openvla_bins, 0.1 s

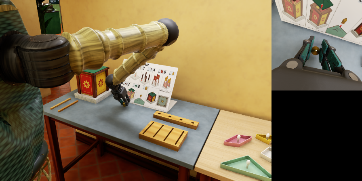R -71 71 1483, 28 54 79, 87 21 -45, 26. Base. Camera 718, 0 -91 -41

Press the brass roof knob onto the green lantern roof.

123 113 126 128 126 127 0 128 128 128
